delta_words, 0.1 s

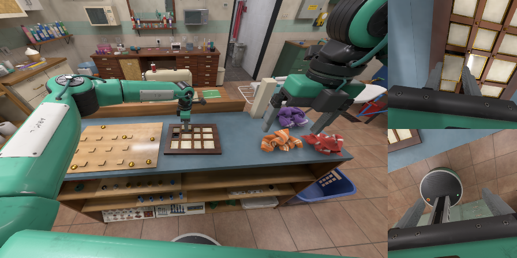R 238 216 232, 0 100 0, 100 0 -6, 110. L -42 486 537, 0 100 0, 1 0 -100, 38. Base. Camera 531, 0 69 72, 100 0 0

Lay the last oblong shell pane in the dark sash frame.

R right 0 tipaway 0 L right 1 down 2 near 1 close 4 B500500500
